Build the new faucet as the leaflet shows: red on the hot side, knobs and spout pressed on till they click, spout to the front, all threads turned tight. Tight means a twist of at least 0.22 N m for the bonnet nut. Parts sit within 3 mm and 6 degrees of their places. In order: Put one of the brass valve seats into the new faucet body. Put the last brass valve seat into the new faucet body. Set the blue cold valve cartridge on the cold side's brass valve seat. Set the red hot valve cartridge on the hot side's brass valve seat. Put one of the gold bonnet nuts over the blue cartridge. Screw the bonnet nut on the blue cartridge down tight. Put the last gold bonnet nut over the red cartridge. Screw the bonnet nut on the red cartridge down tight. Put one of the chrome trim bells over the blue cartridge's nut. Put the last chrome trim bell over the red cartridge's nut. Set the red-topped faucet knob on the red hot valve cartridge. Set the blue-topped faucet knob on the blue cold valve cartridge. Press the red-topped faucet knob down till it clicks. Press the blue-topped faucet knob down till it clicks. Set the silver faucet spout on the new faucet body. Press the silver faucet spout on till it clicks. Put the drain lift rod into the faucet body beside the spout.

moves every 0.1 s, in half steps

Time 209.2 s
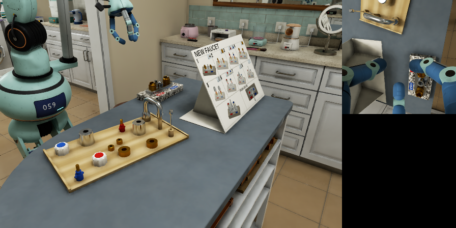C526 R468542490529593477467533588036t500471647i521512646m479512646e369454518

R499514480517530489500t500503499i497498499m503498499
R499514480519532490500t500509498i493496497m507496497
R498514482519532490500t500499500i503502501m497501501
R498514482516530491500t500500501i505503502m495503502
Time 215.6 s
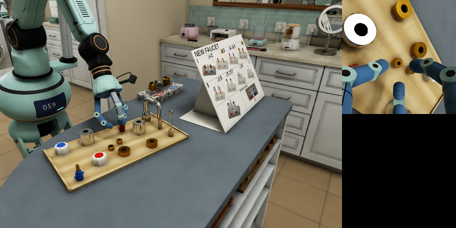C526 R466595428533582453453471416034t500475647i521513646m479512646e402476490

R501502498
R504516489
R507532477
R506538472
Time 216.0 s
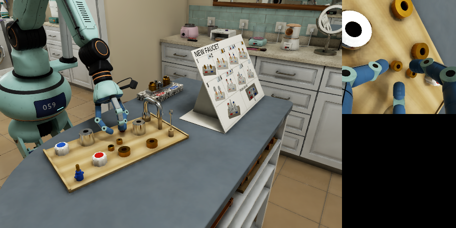C526 R467599424533582453453471416034t500475647i521513646m479512646e404478487

R506536472
R506530479
R508524484
R508516490
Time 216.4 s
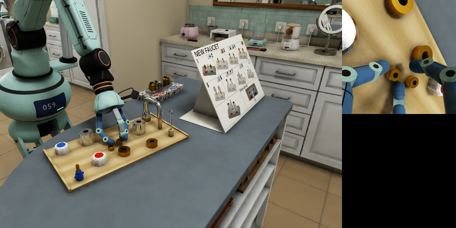C526 R468605420533582453453471416032t500477646i521513646m479512646e407484483

R507512494
Rt500497501m499500500
hold
R501510496t500495502m498500501
Rt500494502
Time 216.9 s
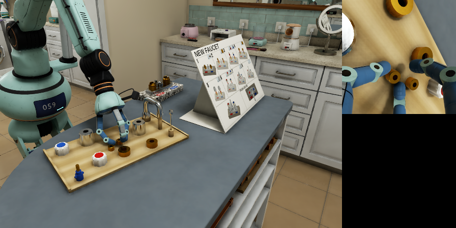C526 R468605420534582453453472416031t500478645i521513646m480513646e407485482

Rt500494503m497500501
R501508496t500493503
R501504498
R503498499t500492503m496500501
Rt500492503
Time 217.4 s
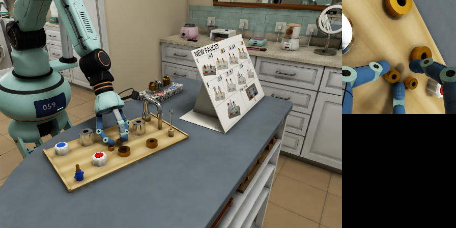C526 R468605419533582453453472416034t500476646i521513646m478512647e407484482

Rm499500500
Rm501500500
hold
Rt500501500m505498501
Rt500507500
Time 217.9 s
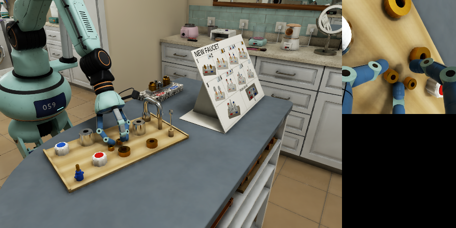C526 R468605419533582453453471416033t500475647i521513646m479511647e407484482

Rt500506501m506498500
Rm505498499
Rt500502500
Rt500503500
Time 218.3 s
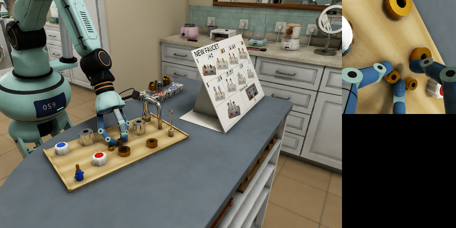C526 R469605420533582453453471416026t500481648i521513646m484510647e407485482

Rt500504500m503498499
Rt500504500m504497498
Rm505495498
Rm505494497
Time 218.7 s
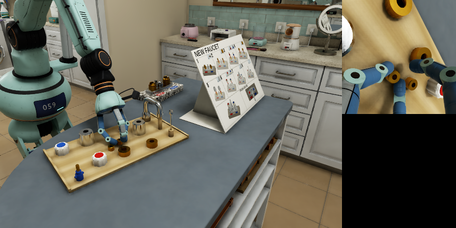C526 R469605420533582453453471416024t500483648i521513646m485510647e407485482

Rm505493497
Rm505492497
R500500500m505491497
R499496502
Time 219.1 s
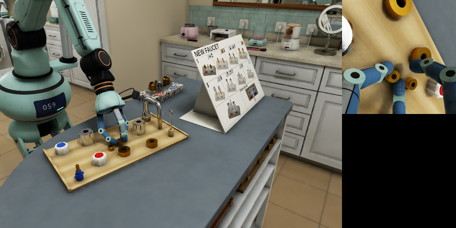C526 R468605420533582453453471416024t500482649i521513646m485508647e407485482

R502472507500498500500
R506448519500496500500
R511438545499492497500
R517442568499488497500
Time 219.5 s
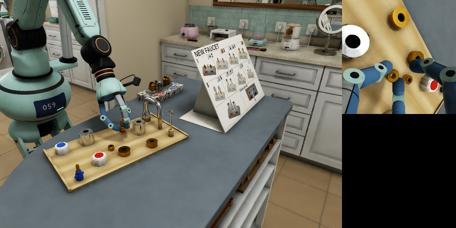C526 R470594427536581454457471414024t500481649i521513646m485507647e404478488

R522450583499486497500
R525458588498484499500
R524464590500482500500
R524468590500482500500
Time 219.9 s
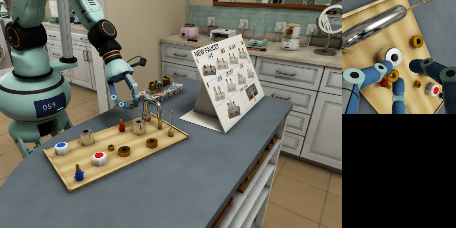C526 R476584446543580458468470410024t500481649i521513646m485507647e399470498

R526470591501482498500
R526474591501482498500
R525478593500480500500
R527478593500480500500
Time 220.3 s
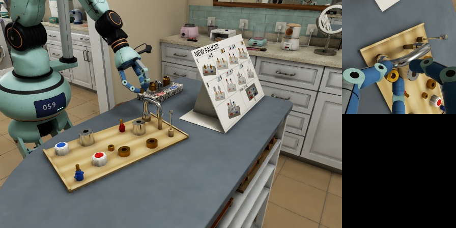C526 R482578467549580464481470407024t500481649i521513646m485507647e396465507

R525482593502480501500
R527484593502478501500
R527486593501478498500
R527488593501480498500
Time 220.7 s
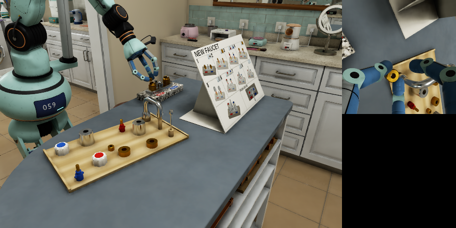C526 R488575488554580472495470405024t500481649i521513646m486507647e394463513

R526490595500480500500
R526494595502478501500
R528498596502478501500
R529500594502480501500
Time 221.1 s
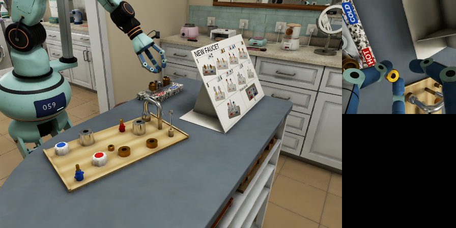C526 R494574510557580481510470405024t500481649i521513646m486507647e396463518

R527506593502480501500
R528512596502480501500
R527522593501482503500
R523532586501484503500
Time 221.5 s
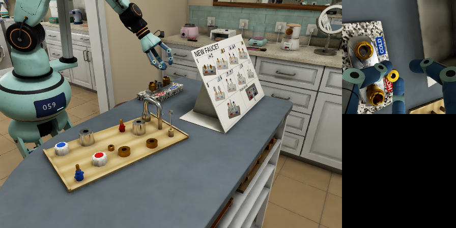C526 R500578531558581489523471407024t500481649i521513646m486507647e402466524

R518542565501486503500
R511544538501492503500
R504530517
R502510505500498500500
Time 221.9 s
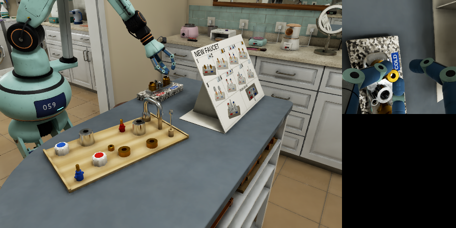C526 R502585539557582492529471409024t500481649i521513646m486507647e409471528

hold
R500498500
hold
R500500500502500501500
R498502499511500500500
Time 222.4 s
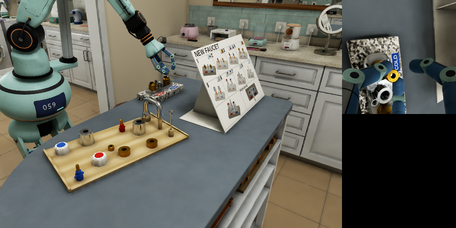C526 R502585539557582493529472409024t500481649i521513646m486507647e409471528

R497504497520500499500
R497506497524500498500
R496506499524500498500
R498508499515500499500
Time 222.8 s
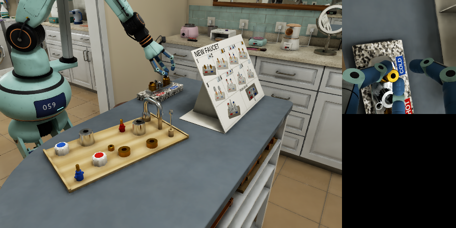C526 R502586539558582506529487405024t500481649i521513646m486507647e409471524

R500510500
hold
hold
hold
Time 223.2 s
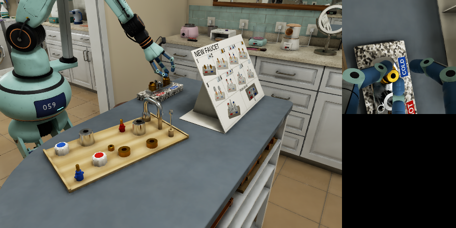C526 R502587539557582508529489405024t500481649i521513646m486507647e409471524

R498504499
R498506499
R500508500
R500508500
